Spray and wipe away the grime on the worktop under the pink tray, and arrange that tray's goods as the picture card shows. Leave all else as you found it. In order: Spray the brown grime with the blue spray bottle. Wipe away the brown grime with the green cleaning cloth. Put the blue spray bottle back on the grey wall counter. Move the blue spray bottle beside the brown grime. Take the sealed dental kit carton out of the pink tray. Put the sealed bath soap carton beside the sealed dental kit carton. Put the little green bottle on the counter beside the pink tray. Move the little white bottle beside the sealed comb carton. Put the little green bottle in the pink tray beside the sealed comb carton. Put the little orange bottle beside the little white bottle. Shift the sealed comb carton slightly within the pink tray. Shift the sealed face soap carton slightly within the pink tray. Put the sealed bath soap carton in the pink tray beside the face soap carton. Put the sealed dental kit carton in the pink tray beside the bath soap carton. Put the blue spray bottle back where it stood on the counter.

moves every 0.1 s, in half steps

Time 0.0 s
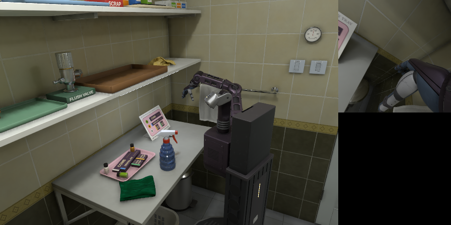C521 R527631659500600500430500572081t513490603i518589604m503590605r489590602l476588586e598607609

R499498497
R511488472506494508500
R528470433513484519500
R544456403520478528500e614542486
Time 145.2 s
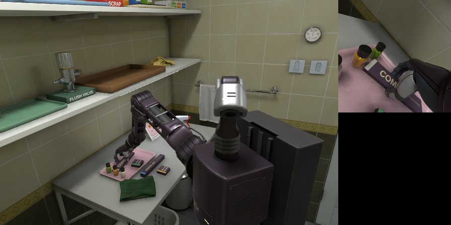C521 R428671515494600502405493529034t513517604i520564605m505564605r491534553l482533548e469574475

R503460511500512500500t500507499r500500498
R506474540502534501500t500508499r500500498l500500498
R508502547502540501500
R505528529500524500500i500496499r500500498l500500498
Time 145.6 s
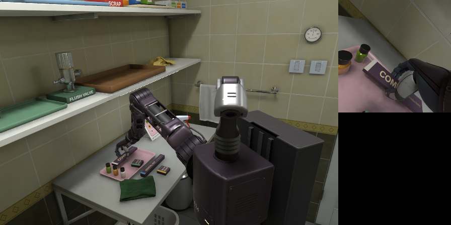C521 R428666521494600504411493545034t513516604i519563605m505563605r492534551l482533546e468571473

R502534507
R500524500
R501510498r500501498l500501499
hold
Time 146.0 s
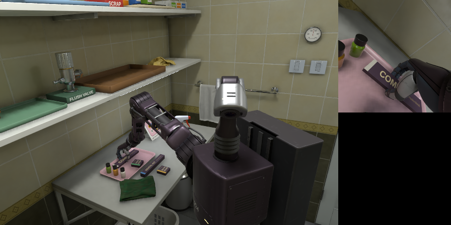C521 R428671522494600503413493548034t513516604i520563605m505563605r492534549l482534544e468575475

R501500496
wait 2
Rt500506499i500497500m500497499r500501499l500500499
R501498498t500502500i500499500m500499500r500501500l500500499
Rt500499500i500501500m500501500r500499500l500500501
Rt500497500i500503500m500503500r500499500l500500501
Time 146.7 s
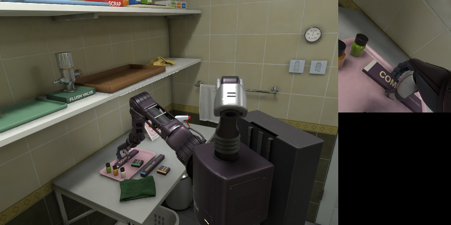C521 R429671522494600503412493548036t512515605i520564605m505564605r492535547l481535543e468576475

Rm500503500
hold
R501494498t500498500r500500503l501499502e507498504
R501476498e510484501
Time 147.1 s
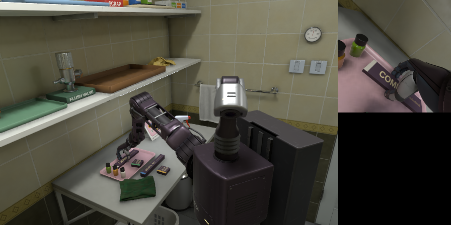C521 R428671522494600503413493548040t512513604i520566605m505566605r492534548l481534544e468575475

R501458496r500501504
R501464496r500499504l500500501
Rr500499504l500500501
Rl500500501
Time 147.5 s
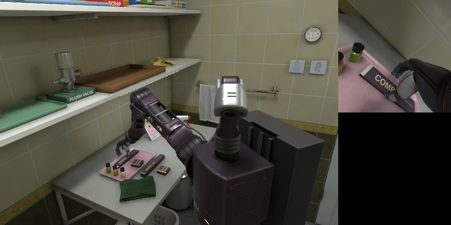C521 R429665522494600503413493548042t512512604i520566605m505566605r492534553l482534546e469571474

Rr500500502l500500501
Rl500500501
R506498494500512500500t500488500i500512500m500512500l500500501
R516496488500532500500l500500501
